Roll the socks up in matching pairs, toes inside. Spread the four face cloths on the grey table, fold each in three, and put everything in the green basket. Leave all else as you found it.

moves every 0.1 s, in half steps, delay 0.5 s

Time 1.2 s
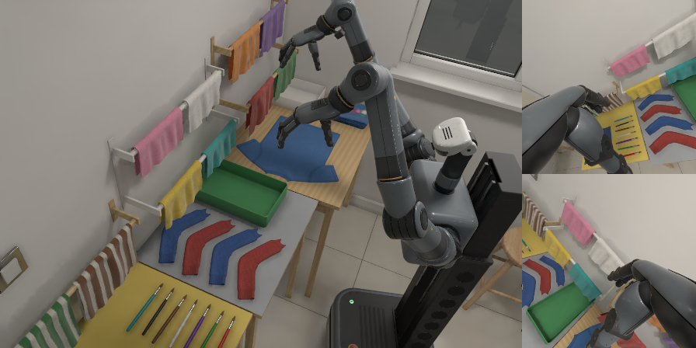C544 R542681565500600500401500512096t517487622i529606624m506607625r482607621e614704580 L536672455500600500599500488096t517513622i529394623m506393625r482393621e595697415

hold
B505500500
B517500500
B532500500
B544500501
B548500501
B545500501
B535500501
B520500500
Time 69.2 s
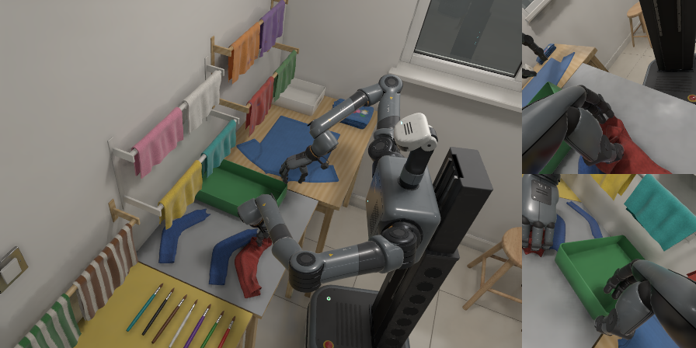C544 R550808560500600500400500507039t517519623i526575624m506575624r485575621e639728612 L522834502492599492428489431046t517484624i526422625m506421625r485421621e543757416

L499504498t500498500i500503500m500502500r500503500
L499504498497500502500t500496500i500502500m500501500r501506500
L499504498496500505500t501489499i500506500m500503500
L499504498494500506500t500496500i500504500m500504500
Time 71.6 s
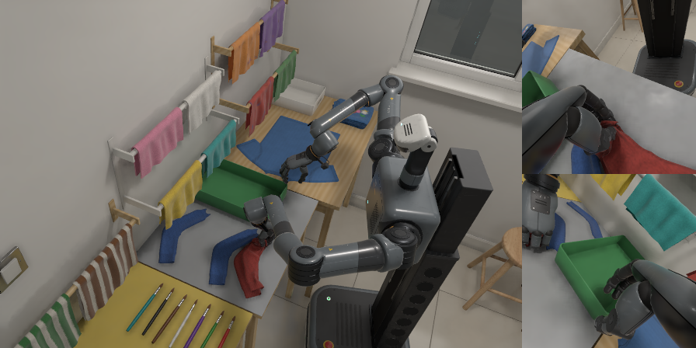C544 R550808560500600500400500507039t517519623i526575624m506575624r485575621e639729612 L520837500479596480431472433000t518456620i525441624m506440624r487444621e543753419

L498498497502496496500t503478489m500510496
L497494495508494493500i498519492
L497490495509494492500
L497486495509494492500r500501500
L497488495508494491500
L497490495510494490500
L496490493515496487500
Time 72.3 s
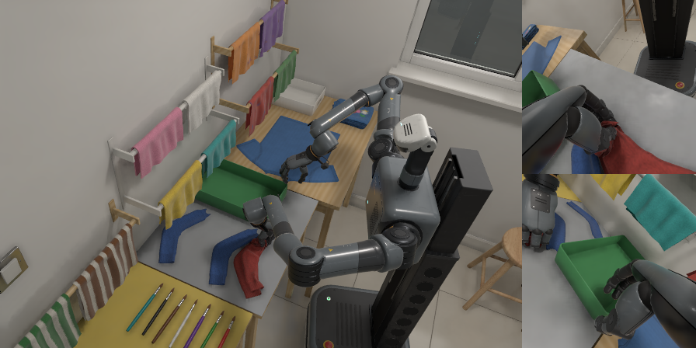C544 R550808560500600500400500507039t517519623i526575624m506575624r485575621e639729612 L520836499482597482432475431000t518456620i525441624m506440624r487446621e543754417

L495490491520496484500
L495492491524496482500
L495492491523496480500
L491492489523496480500
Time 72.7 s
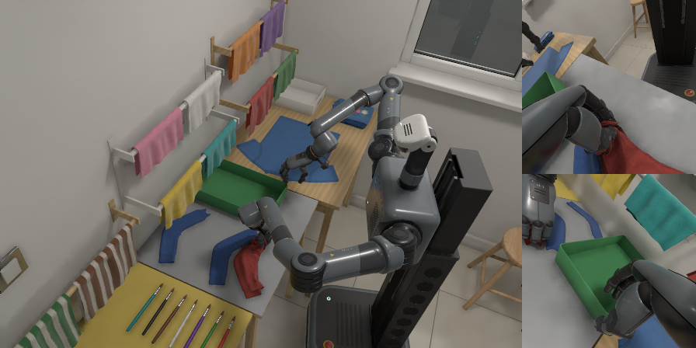C544 R550808560500600500400500507039t517519623i526575624m506575624r485575621e639729612 L520834498490599489434485426000t518456620i525441625m506440624r487447621e544755414

L491494489523496480500e510526485
L491496489524496482500e509524488
L493496488524496482500e508526491
L493498488523496480500m500511495
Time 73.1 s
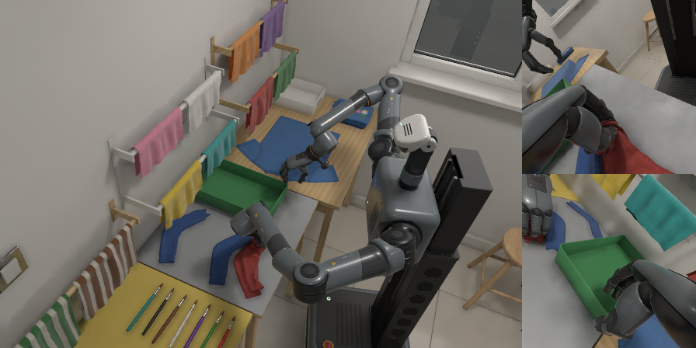C544 R550808560500600500400500507039t517519623i526575624m506575624r485575621e639729612 L519831497505600508436509423000t518456620i525441625m506440625r487447621e547761408

L493500488521494481500
L492502486522494483500
L490504483525494483500e516552495
L489506481525494483500e521560497
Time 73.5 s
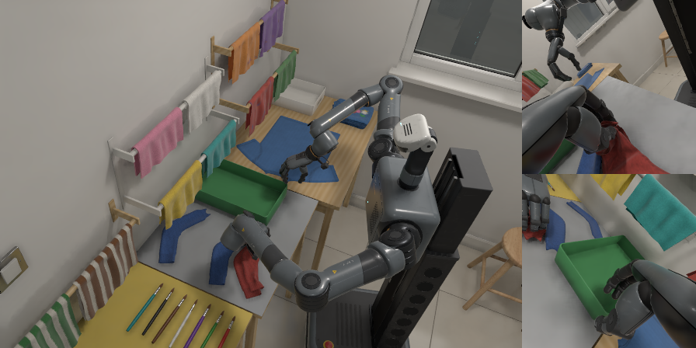C544 R550808560500600500400500507039t517519623i526575624m506575624r485575621e639729612 L518830495519595526442532425000t518455620i525441625m506440625r487447621e549766406

L491508480522492483500e521556500
L489508481522492483500e519552505
L490510483521492485500e518550508
L494508485513494490500e514534504
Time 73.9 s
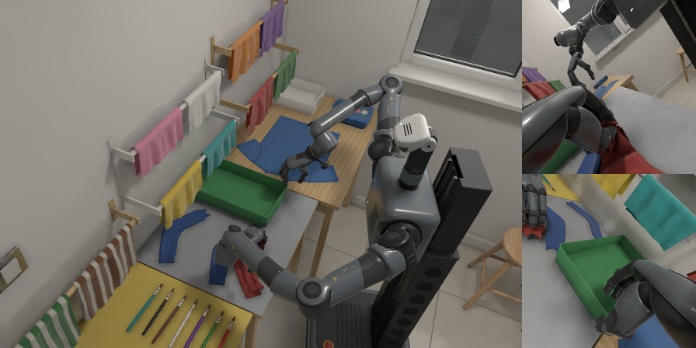C544 R550808560500600500400500507039t517519623i526575624m506575624r485575621e639729612 L516830493528587542449550430000t518455620i525440625m506440625r487447621e551775404

L496506489e508518502
L494506490500498500500e507512500
L495508491500496500500e507512500
L495510491
